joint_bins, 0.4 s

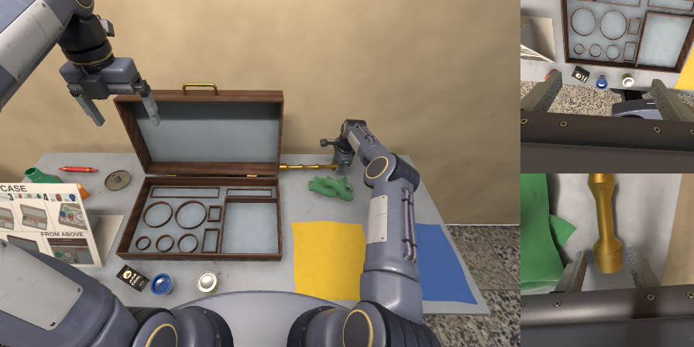R joints 16 81 11 27 -32 63 -95, 700 -327 31, 11 0 -99, 99 2 11, 51. L joints -5 13 3 70 -21 99 5, 448 282 481, 0 0 -100, 0 -100 0, 110. Torso joints 593. Base. Head 0 52. Camera 50 0 800, 62 0 -79, 0 -100 0

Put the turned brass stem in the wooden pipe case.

112 114 124 156 127 122 152 107 128 128 128 128 128 128 128 255 128 128 128 128 128 128
